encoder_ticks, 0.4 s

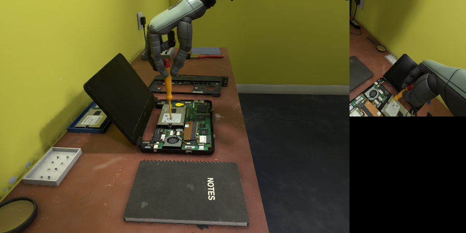R joints -55 5 93 30 -69 -49, 273 473 171, 0 7 -100, -19 98 7, 3, tips 19 45 148, 30 66 150, 7 69 149, -14 52 67. Torso joints 818. Camera -289 379 359, 86 13 -49, 13 -99 -4
1419,2102,3111,2384,1258,1487,3,19,45,148,30,66,150,7,69,149,-14,52,67,818

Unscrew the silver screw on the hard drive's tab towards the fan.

1331,2042,3180,2140,1378,1888,0,19,61,143,28,57,146,7,59,144,-14,51,68,818
